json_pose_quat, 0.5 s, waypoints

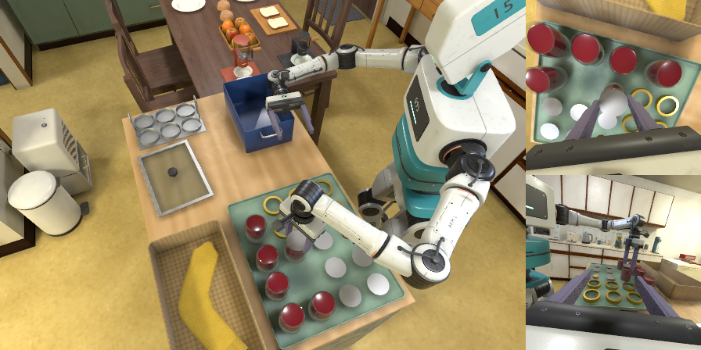R 501 -12 184, -33 94 -9, 94 33 0, 104. L 479 361 114, 0 0 -100, 75 -66 0, 65. Base. Camera 553 795 1068, 4 -57 -82, -100 -8 0
{"right": {"position": [0.501, -0.012, 0.184], "rotation": [0.551, -0.424, -0.602, -0.392], "gripper": 0.104}, "left": {"position": [0.479, 0.361, 0.114], "rotation": [0.000, -0.912, -0.410, 0.002], "gripper": 0.065}, "base": [0.000, 0.000, 0.000]}

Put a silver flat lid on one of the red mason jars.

{"left": {"position": [0.479, 0.361, 0.104], "rotation": [-0.001, -0.912, -0.410, 0.001], "gripper": 0.076}}
